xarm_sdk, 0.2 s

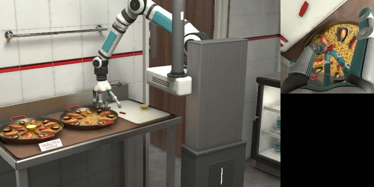R 544 276 82, -3 -4 -100, -21 98 -3, 13, tips 0 -14 147, 105 -34 135, 9 12 147, -8 12 147, -106 -34 135. Base. Camera -1373 1090 705, 85 -46 -26, -48 -88 0
arm.set_servo_cartesian([544.2, 276.4, 82.1, -178.3, -2.0, -168.0])
arm.set_gripper_position(70)
arm.move_thumb(0.0, -13.8, 146.8)
arm.move_index(105.5, -34.1, 135.0)
arm.move_middle(9.2, 11.7, 146.6)
arm.move_ring(-8.2, 12.3, 146.8)
arm.move_little(-105.9, -34.3, 135.3)
base.move(0.0, 0.0, 0.0)

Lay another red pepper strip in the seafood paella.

arm.set_servo_cartesian([512.6, 315.3, 80.4, -177.8, -3.1, -169.0])
arm.set_gripper_position(47)
arm.move_thumb(0.0, -11.6, 145.7)
arm.move_index(105.1, -34.1, 135.2)
arm.move_middle(8.6, 9.7, 145.6)
arm.move_ring(-8.3, 11.0, 145.5)
arm.move_little(-105.7, -34.1, 135.5)
